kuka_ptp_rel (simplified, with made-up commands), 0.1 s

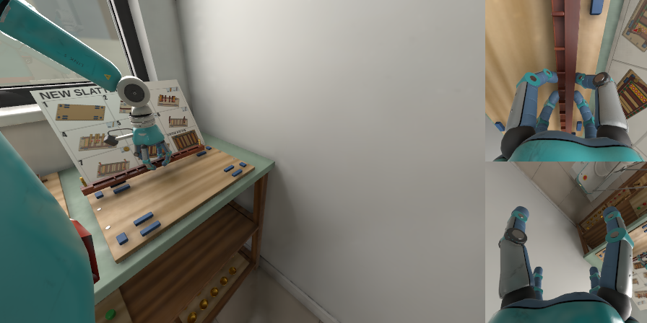R joints 92 30 -51 85 94 -113 -14, 444 -61 394, 0 0 -100, 0 100 0, 126, tips 0 -73 123, 72 0 123, 0 72 123, -72 0 123. L joints 28 98 -68 104 -92 48 151, 285 560 54, -2 0 -100, -71 71 1, 31, tips 0 22 123, 23 0 122, 0 -23 123, -22 0 122. Torso joints 537. Base. Head 42 32. Camera 143 60 333, 63 57 -53, 67 -74 0

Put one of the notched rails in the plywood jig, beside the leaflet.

L: PTP_REL {A1 0.52, A2 -1.72, A3 0.20, A4 -2.87, A5 0.62, A6 0.77, A7 -1.61}
L: GRIP(16.5)
